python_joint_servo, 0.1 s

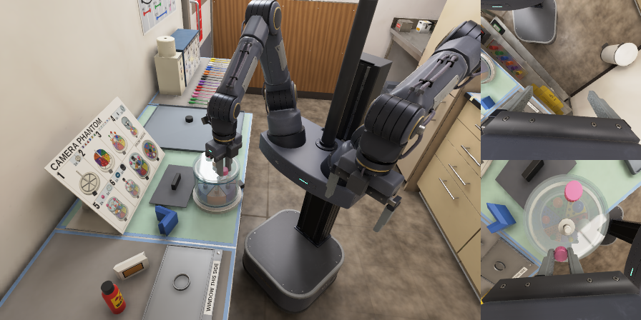R joints -38 35 -20 98 -9 57 -70, 448 -69 171, 0 0 -100, -99 -11 0, 25. L joints -17 5 -23 94 -18 80 -3, 397 324 307, 0 0 -100, 0 100 0, 110. Torso joints 574. Base. Camera 854 459 758, -52 -58 -63, -76 64 4
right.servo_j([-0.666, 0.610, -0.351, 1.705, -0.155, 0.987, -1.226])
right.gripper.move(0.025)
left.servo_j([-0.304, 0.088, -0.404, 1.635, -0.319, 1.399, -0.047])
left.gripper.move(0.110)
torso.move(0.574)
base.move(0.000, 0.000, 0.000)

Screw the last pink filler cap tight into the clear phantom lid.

right.servo_j([-0.757, 0.638, -0.480, 1.708, -0.062, 0.975, -0.818])
right.gripper.move(0.000)
left.servo_j([-0.304, 0.088, -0.404, 1.637, -0.319, 1.397, -0.047])
